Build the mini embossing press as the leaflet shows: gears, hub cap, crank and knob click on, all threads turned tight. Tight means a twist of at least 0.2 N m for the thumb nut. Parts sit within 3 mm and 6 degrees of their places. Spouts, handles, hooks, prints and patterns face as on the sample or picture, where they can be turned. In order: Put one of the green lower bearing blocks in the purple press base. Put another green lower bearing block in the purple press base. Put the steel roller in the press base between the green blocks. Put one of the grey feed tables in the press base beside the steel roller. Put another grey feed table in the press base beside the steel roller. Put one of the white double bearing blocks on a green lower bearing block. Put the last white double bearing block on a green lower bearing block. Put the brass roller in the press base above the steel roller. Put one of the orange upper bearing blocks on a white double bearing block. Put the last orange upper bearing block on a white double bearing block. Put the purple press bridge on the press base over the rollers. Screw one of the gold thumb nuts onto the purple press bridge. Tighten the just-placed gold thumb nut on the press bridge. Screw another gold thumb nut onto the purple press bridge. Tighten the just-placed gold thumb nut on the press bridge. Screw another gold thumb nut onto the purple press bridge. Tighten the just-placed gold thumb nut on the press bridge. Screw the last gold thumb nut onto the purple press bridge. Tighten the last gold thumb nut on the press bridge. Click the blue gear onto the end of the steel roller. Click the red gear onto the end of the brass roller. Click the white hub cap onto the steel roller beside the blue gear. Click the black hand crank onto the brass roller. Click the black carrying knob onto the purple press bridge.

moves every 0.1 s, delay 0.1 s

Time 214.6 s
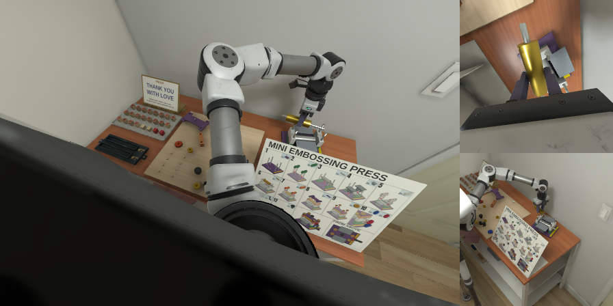C556 R578618375500600500541500591032e498544337 E522556

R534505498500481499500
R531511498500484499500
R519521499500490500500
R508529500
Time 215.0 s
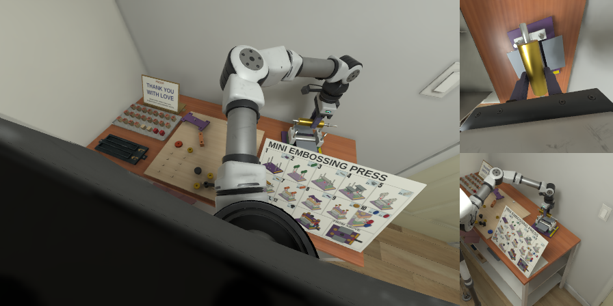C556 R592621375501600500516499599032e511546339 E522556

R500528500
R499519500
R499509499
hold
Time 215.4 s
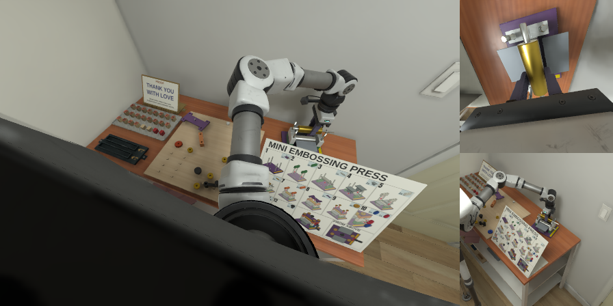C556 R594632375500600500512500599032e514552340 E522556

R500499500
hold
hold
hold
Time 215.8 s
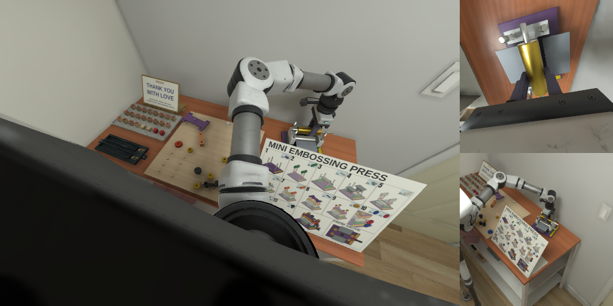C556 R594633375500600501512499599032e514552340 E522556

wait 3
R500503499
R500507499
R500507500
R500504500
R500503500
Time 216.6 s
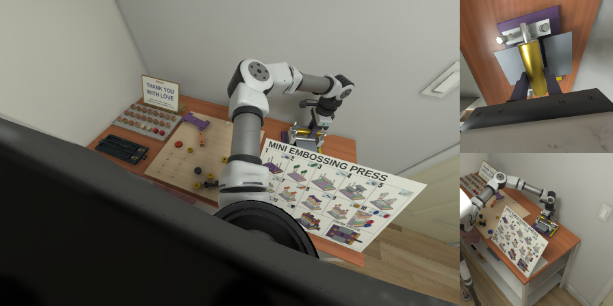C556 R594635375500600500512500599032e514554340 E522556

R500504500
R500506500
R500506500
hold
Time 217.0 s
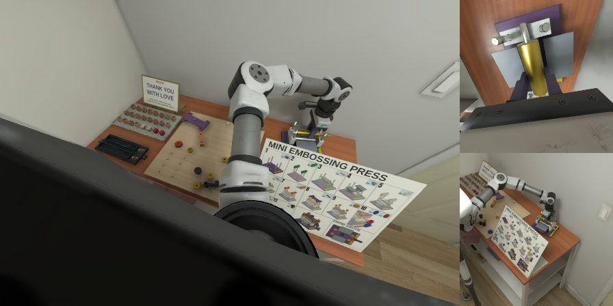C556 R594637375500600500512499599032e514555340 E522556

R500500500
hold
hold
R500500500500500500510
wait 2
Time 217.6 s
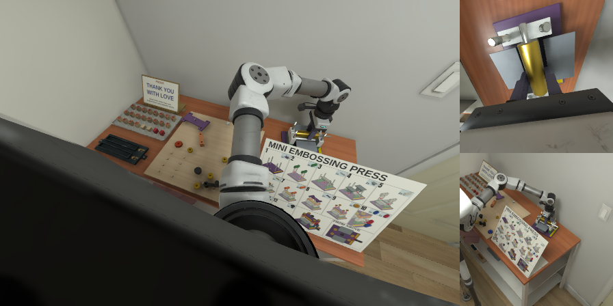C556 R594639375501600501512499599032e514555341 E522556

hold
hold
hold
R499492499
R499483500
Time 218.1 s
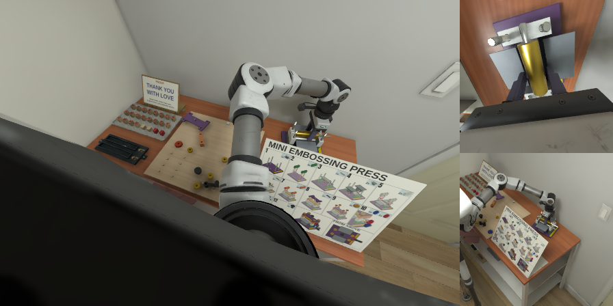C556 R594638375501600501512499599042e514555341 E522556

R500473500
R500469501500500500540
R497467501499500500540
R491469502500500500540
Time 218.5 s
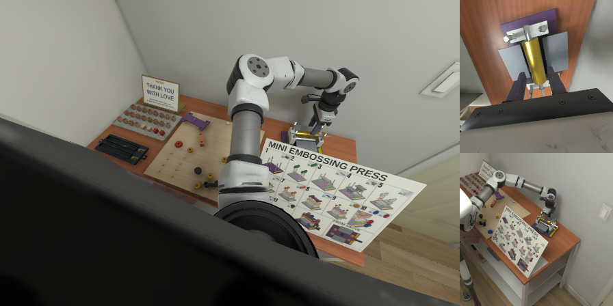C556 R594627375501600501512499599042e513550340 E522556

R474480502500499499540
R458490500500499498537
R447498498499499497500
R445502494499499497500e443496490
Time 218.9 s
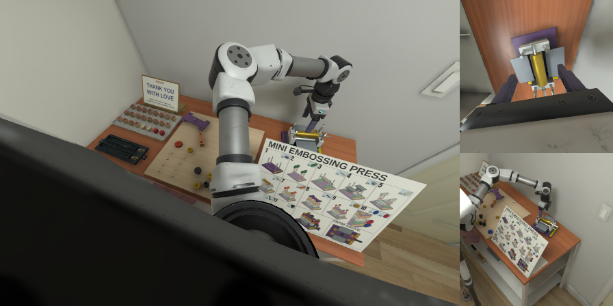C556 R582620375502600501511499599083e503544338 E522556

R445504492499499497500
R445505491499499497500
R446505490499499497500
R446507488499499497500
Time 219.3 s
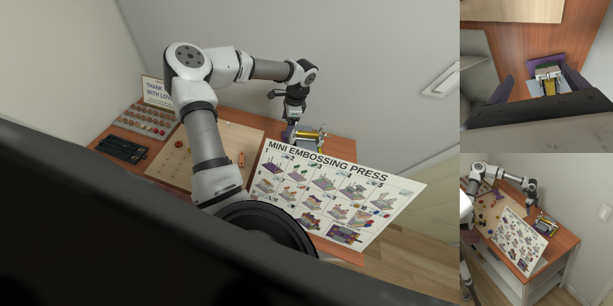C556 R559622372507600500510499600096e480542332 E522556

R447509487499499497500
R447510486499499497500
R448511484499499497500
R449512482500499497500
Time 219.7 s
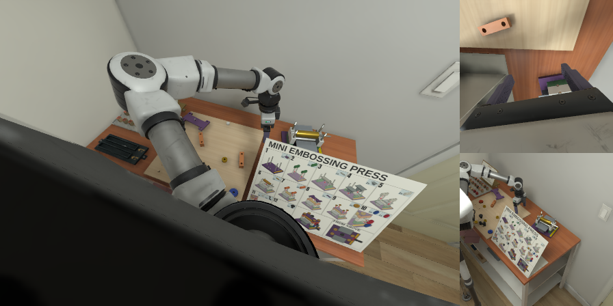C556 R537625366512599499508500600096e460542322 E522556

R452517479500499497500
R457522476499499498500
R469527473499499498500e472513474
R481529472499500498500
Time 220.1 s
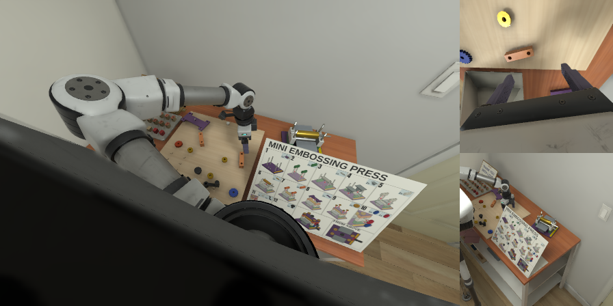C556 R518633357515599499507500600096e443544308 E522556

R493524477
R499517485
R501509493500500500500
hold
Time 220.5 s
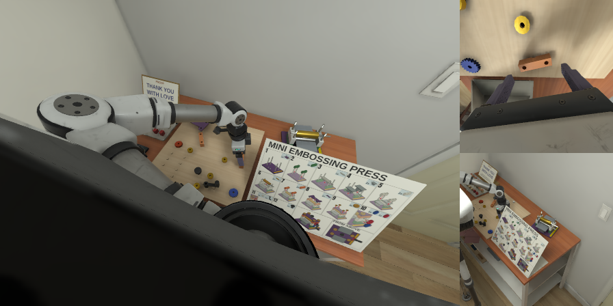C556 R515642348517599499507500600096e438548302 E522556

hold
hold
R500500500
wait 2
R501507500
R501515500500499500500
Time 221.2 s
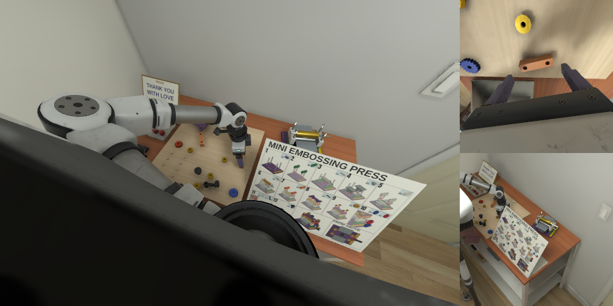C556 R515643348517599499507500600096e437549302 E522556

R501520500
R501520500
R501519500
R500516500
